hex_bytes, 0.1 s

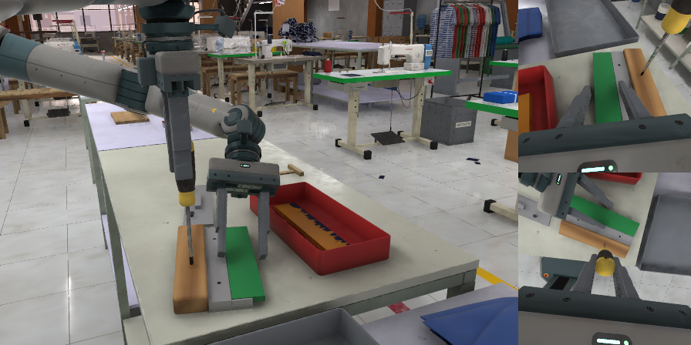R -119 198 636, 1 100 0, 36 -1 -93, 31. L -35 359 682, 0 64 -77, -98 -17 -14, 58. Base. Camera 389, -1 31 95, 100 2 0

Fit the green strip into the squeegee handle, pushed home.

800800800800800800FFF8028197F78008008008BA800800800
